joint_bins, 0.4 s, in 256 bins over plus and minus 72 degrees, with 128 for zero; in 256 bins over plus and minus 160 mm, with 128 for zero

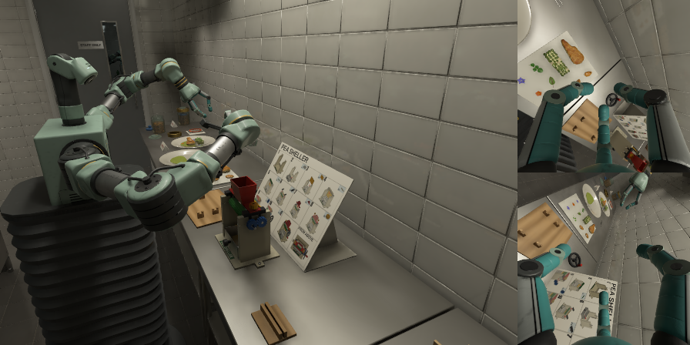R joints 96 70 -77 107 -50 62 166, 470 -191 346, 21 92 -33, 82 2 58, 105, tips 0 -61 147, 53 30 146, -52 30 147. L joints 131 63 -104 108 -113 92 16, 528 334 327, 56 -11 -82, 83 -2 56, 36, tips 0 26 147, 22 -13 147, -22 -13 146. Torso joints 393. Base. Camera 143 -1142 618, 37 85 -37, 91 -41 -2

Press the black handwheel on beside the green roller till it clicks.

128 128 128 128 128 128 127 190 128 128 128 128 128 128 128 128 128 128 128 128 128 128 128 128 64 128 128 128 128 128 128 128 128 128 128 129 184 128
